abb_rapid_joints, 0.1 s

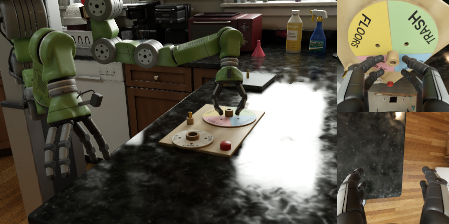R joints 35 -23 75 82 121 147 170, 431 -444 116, 30 -22 -93, 5 -97 24, 126, tips 18 -74 147, 18 74 147, -18 74 147, -18 -74 147. L joints 8 -1 74 34 164 126 -29, 581 151 40, 14 -45 -88, 96 28 0, 39, tips 18 27 147, 18 -28 147, -18 -28 147, -18 28 147. Torso joints 721. Base. Camera 917 -981 483, -42 84 -35, 90 43 -5
T_ROB_R: MoveAbsJ [35.2,-23.0,75.2,82.0,120.9,146.7,170.5], vmax, fine, tool0;
T_ROB_R: g_MoveTo 126.1;
T_ROB_R: Set_thumb [18.4,-73.8,146.7];
T_ROB_R: Set_index [18.4,73.7,146.7];
T_ROB_R: Set_middle [-18.4,73.7,146.7];
T_ROB_R: Set_ring [-18.4,-73.7,146.7];
T_ROB_L: MoveAbsJ [8.2,-1.2,73.7,34.4,164.3,125.7,-29.3], vmax, fine, tool0;
T_ROB_L: g_MoveTo 39.1;
T_ROB_L: Set_thumb [18.4,27.4,146.9];
T_ROB_L: Set_index [18.4,-27.7,146.8];
T_ROB_L: Set_middle [-18.4,-27.7,146.8];
T_ROB_L: Set_ring [-18.4,27.7,146.8];
Set_torso [721.0];
Set_base [0.0,0.0,0.0];

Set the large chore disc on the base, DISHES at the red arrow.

T_ROB_R: Set_index [18.4,73.6,146.7];
T_ROB_R: Set_middle [-18.4,73.6,146.7];
T_ROB_L: MoveAbsJ [8.2,-1.3,73.8,34.4,164.2,125.7,-29.2], vmax, fine, tool0;
T_ROB_L: g_MoveTo 36.4;
T_ROB_L: Set_thumb [18.4,24.4,147.0];
T_ROB_L: Set_index [18.4,-24.7,146.8];
T_ROB_L: Set_middle [-18.4,-24.7,146.8];
T_ROB_L: Set_ring [-18.4,24.7,146.8];
Set_base [0.1,0.0,0.0];
